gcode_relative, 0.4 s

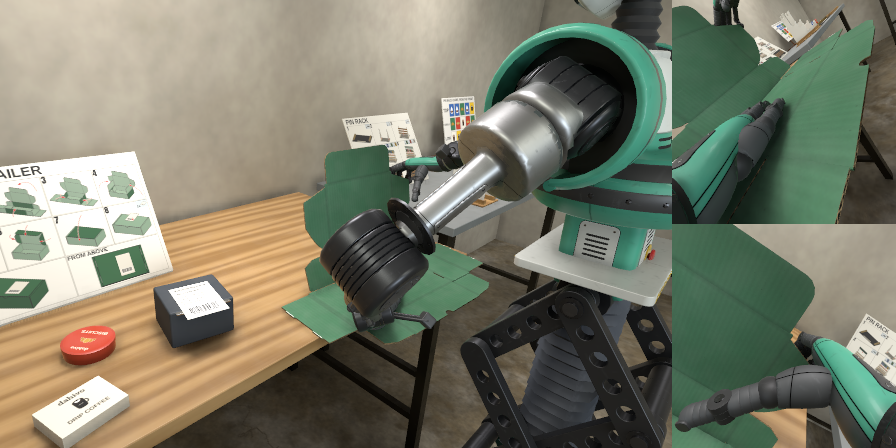R 489 -167 952, 27 16 -95, 96 1 28, 92, tips 92 -24 86, 23 82 105, 5 84 111, -13 78 106, -32 69 91. L 343 88 730, 23 -34 -91, -53 74 -41, 31, tips 55 -104 75, 27 -144 96, 4 -155 100, -16 -145 97, -40 -123 85. Base. Camera -159 814 1308, 62 -69 -36, -73 -69 6

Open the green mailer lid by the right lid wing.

T1 G91 G1 X-74.0 Y-6.1 Z-5.3 A0.2 B-4.2 C7.5 S91.5
T2 G91 G1 X0.0 Y0.0 Z0.0 A0.0 B0.0 C0.0 S29.4
T2 M100 (ring) -0.9 1.0 1.8
